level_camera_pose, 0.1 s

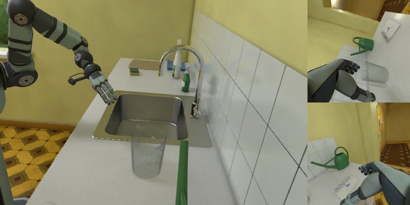R -471 269 514, 85 50 18, 19 3 -98, 81, tips 13 -10 103, 18 89 104, 3 90 105, -11 90 102. L -142 380 815, 52 83 -18, -31 38 87, 72, tips 13 3 104, 18 -82 106, 3 -82 106, -10 -82 102. Camera 1487, 3 42 91, 100 -7 0
R382567379585550518519503402081t500500500i500500500m500500500r500500500 L464595454552583482469538587072t500500500i500500500m500500500r500500500

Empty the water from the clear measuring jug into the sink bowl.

done
